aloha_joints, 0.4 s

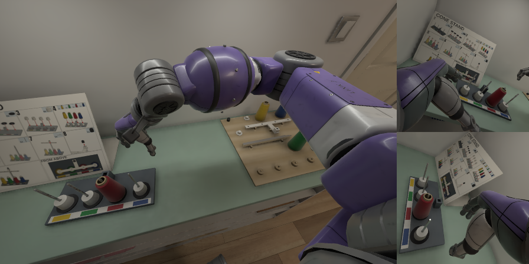R joints 115 39 -85 126 61 -71 55, 450 -6 188, 1 1 -100, 80 60 1, 68, tips 15 5 124, 24 88 126, 6 88 125, -10 40 66. L joints 136 120 -119 104 147 -56 -15, 336 394 176, 6 -86 -50, -100 -7 0, 96, tips 15 12 123, 21 -106 124, 4 -106 125, -13 -107 122. Torso joints 409. Base. Head -29 46. Camera 164 -39 490, 61 -34 -72, -48 -87 0
[2.377, 2.087, -2.076, 1.821, 2.557, -0.970, -0.269, 1.00, 0.015, 0.012, 0.123, 0.021, -0.106, 0.124, 0.004, -0.106, 0.125, -0.013, -0.107, 0.122, 2.011, 0.683, -1.478, 2.205, 1.058, -1.236, 0.954, 0.71, 0.015, 0.005, 0.124, 0.024, 0.088, 0.126, 0.006, 0.088, 0.125, -0.010, 0.040, 0.066, 0.409, 0.000, 0.000, 0.000, -0.506, 0.800]

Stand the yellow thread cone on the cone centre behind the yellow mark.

[2.375, 2.088, -2.068, 1.824, 2.556, -0.972, -0.264, 1.00, 0.015, 0.012, 0.123, 0.021, -0.106, 0.124, 0.004, -0.106, 0.125, -0.013, -0.107, 0.122, 2.008, 1.013, -1.470, 2.266, 1.153, -1.139, 0.760, 0.71, 0.015, 0.005, 0.124, 0.024, 0.089, 0.126, 0.006, 0.089, 0.125, -0.010, 0.040, 0.065, 0.407, 0.000, 0.000, 0.000, -0.503, 0.799]
